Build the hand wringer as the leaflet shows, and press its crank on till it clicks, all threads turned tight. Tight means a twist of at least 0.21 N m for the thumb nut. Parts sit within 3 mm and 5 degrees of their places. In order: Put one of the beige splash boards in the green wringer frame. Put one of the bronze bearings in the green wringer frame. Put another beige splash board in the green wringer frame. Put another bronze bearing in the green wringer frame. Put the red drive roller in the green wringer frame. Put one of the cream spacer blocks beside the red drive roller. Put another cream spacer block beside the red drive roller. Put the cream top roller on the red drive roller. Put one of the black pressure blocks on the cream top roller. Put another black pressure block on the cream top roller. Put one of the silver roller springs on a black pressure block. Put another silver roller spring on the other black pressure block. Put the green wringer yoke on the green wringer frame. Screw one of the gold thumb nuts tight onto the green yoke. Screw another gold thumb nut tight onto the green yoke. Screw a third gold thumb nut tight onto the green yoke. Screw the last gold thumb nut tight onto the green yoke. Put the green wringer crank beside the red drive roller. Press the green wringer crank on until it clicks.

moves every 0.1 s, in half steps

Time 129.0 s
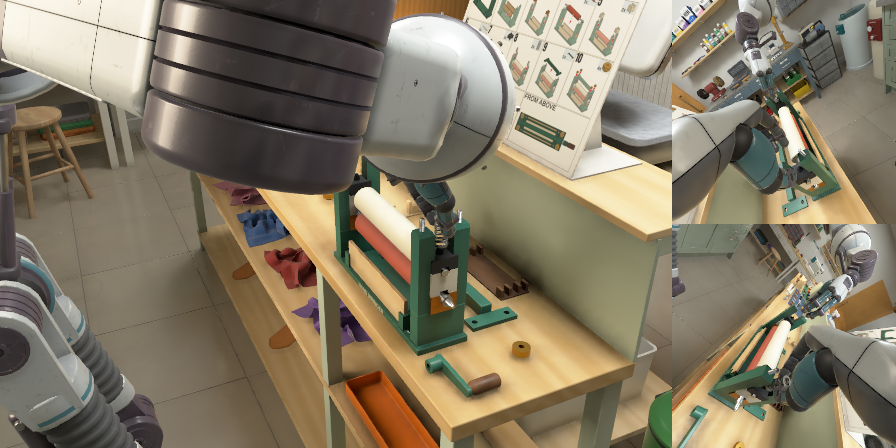C528 R535621466530594516461497592006t522539653i524576655m509555581e493530337 L504616537505600493458508590041t522473653i530411655m506411654e406553635

R500518500t501509498i501491497m500500499
R501518502t501506499i501493498
R500516500m500500498
hold
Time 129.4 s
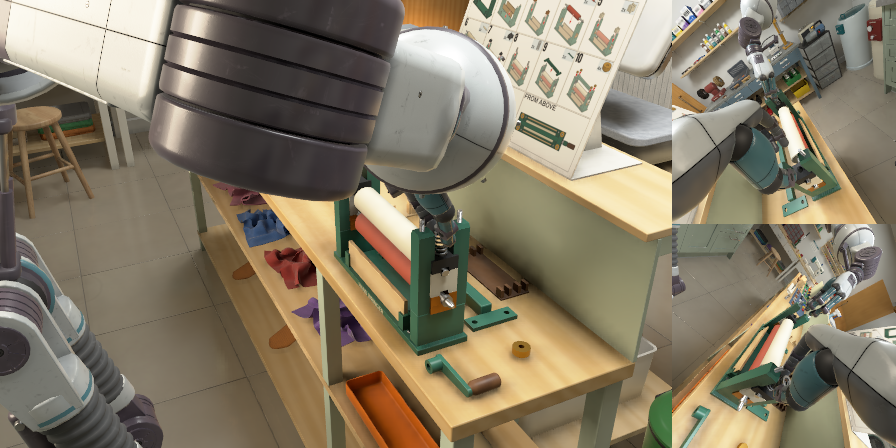C528 R535624466530594516461497592006t522539653i524575655m509555579e493531338 L504616537505600493458508590041t522473653i530411655m506411654e406553635

Ri500495499
Rt500504499i500496499m500500501
R500502500t500503499i500496499m500500502
Rt500502499i500497499m500500504
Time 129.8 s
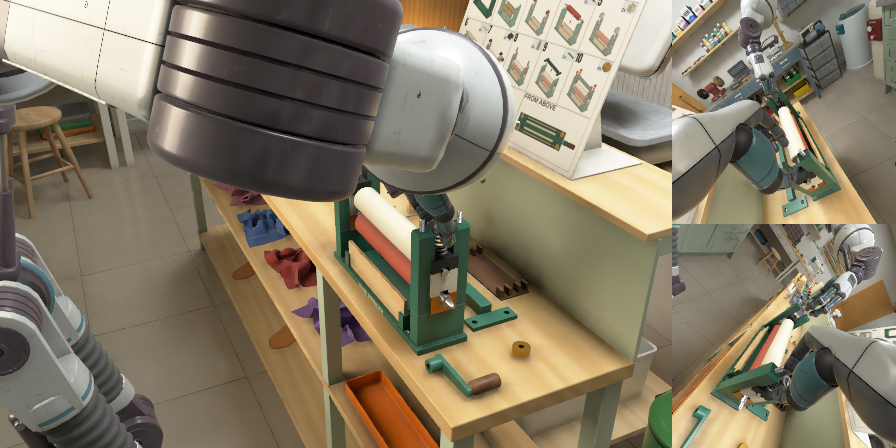C528 R535624466530594516461497592006t522539653i524576655m509555580e493531338 L504616537505600493458508590041t522473653i530411655m506411654e406553635

Rm500499505
Rt501502500m500499505 Lt500502501i500497501m500502499
Ri500498500 Lt500512502i498485502m501516490
Rm500500502 Lt500527502i495472501m502529470
